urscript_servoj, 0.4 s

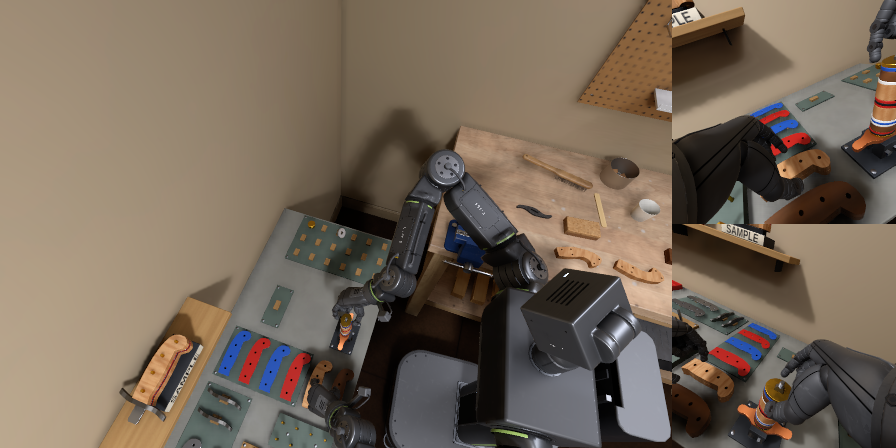R joints 117 40 -117 132 52 -56 119, 461 -39 158, 4 39 -92, 100 -7 2, 23, tips 13 15 104, 12 64 105, 5 36 59, -8 34 52, -18 33 46. L joints 106 58 -124 128 41 -37 97, 474 123 83, 0 -40 -92, -99 12 -5, 24, tips 13 -14 104, 13 -64 106, 6 -36 62, -8 -34 55, -18 -33 50. Torso joints 742. Base. Camera 409 237 1122, 14 -50 -86, -97 -25 -1
servoj([2.0382, 0.6925, -2.0461, 2.2961, 0.9140, -0.9823, 2.0841]) # right
rq_move(183) # right
set_thumb([0.013, 0.015, 0.104]) # right
set_index([0.012, 0.064, 0.105]) # right
set_middle([0.005, 0.036, 0.059]) # right
set_ring([-0.008, 0.034, 0.052]) # right
set_little([-0.018, 0.033, 0.046]) # right
servoj([1.8574, 1.0080, -2.1682, 2.2303, 0.7223, -0.6452, 1.6854]) # left
rq_move(180) # left
set_thumb([0.013, -0.014, 0.104]) # left
set_index([0.013, -0.064, 0.106]) # left
set_middle([0.006, -0.036, 0.062]) # left
set_ring([-0.008, -0.034, 0.055]) # left
set_little([-0.018, -0.033, 0.050]) # left
set_torso([0.742])
set_base([0.000, 0.000, 0.0000])

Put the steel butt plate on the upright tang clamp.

servoj([2.0893, 0.9373, -2.1906, 2.2755, 0.9732, -0.8307, 1.8208]) # right
rq_move(196) # right
set_thumb([0.013, 0.019, 0.104]) # right
set_index([0.012, 0.060, 0.105]) # right
set_middle([0.005, 0.036, 0.061]) # right
set_ring([-0.008, 0.034, 0.055]) # right
set_little([-0.018, 0.032, 0.050]) # right
servoj([1.8587, 1.0079, -2.1682, 2.2305, 0.7239, -0.6454, 1.6848]) # left
set_index([0.013, -0.065, 0.106]) # left
set_base([0.000, 0.000, -0.0003])
